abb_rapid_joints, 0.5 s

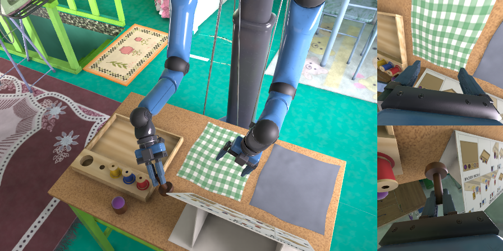R joints -5 16 85 38 -59 -25, 666 -49 136, 59 58 -56, -50 81 31, 17. L joints 2 10 106 24 -111 8, 495 146 125, 7 -38 -92, 1 92 -38, 93. Torso joints 672. Base. Camera 1081 304 1056, -56 -31 -77, -44 90 -4
T_ROB_R: MoveAbsJ [-4.8,16.2,84.8,37.9,-58.7,-25.1], vmax, fine, tool0;
T_ROB_R: g_MoveTo 17.0;
T_ROB_L: MoveAbsJ [2.3,9.7,106.4,24.4,-110.5,7.5], vmax, fine, tool0;
T_ROB_L: g_MoveTo 93.3;
Set_torso [672.0];
Set_base [0.0,0.0,0.0];

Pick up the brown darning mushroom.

T_ROB_R: MoveAbsJ [1.4,1.2,95.5,63.7,-57.6,-31.8], vmax, fine, tool0;
T_ROB_R: g_MoveTo 0.0;
T_ROB_L: MoveAbsJ [10.5,1.3,109.9,46.0,-105.1,4.7], vmax, fine, tool0;
T_ROB_L: g_MoveTo 89.3;
